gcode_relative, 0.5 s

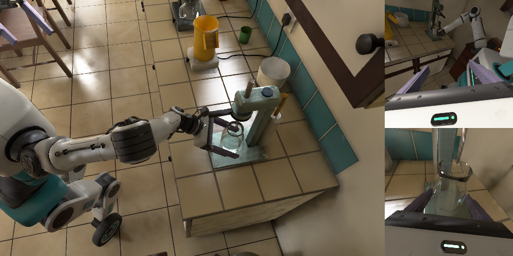R 488 -636 900, 39 -77 -50, -89 -45 0, 102. L 311 62 1184, -7 -85 -52, -88 -19 44, 128. Camera 41 -712 1737, 42 25 -87, 55 -84 2

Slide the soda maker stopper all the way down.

T1 G91 G1 X-43.2 Y77.0 Z18.6 A3.8 B2.4 C2.0 S62.3
